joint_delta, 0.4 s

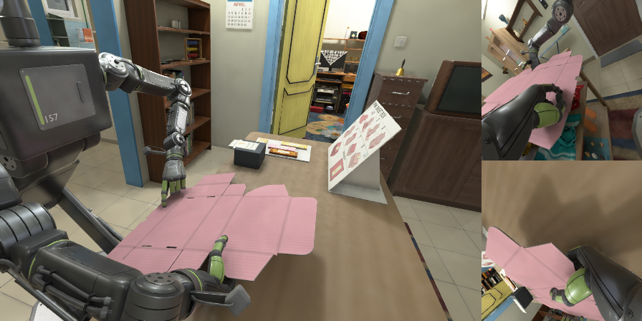R joints 48 12 -3 47 64 -92 73, 595 -117 840, -10 99 -3, 31 0 -95, 47, tips 15 16 124, 21 77 126, 4 78 125, -12 79 122, -28 80 109. L joints 41 69 -94 125 1 -8 46, 294 124 731, 18 -30 -94, -44 83 -35, 0, tips 33 -78 94, 29 -109 121, 5 -40 64, -9 -38 59, -22 -38 55. Torso joints 363. Base. Camera 711 -452 1240, -25 86 -45, 95 31 5

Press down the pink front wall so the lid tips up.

R500502493502508504504499t500501500i500500500m500501500r500500500 L541522473537528485488500t500500500i499502501m500500500r500500500l500500500 B500500500
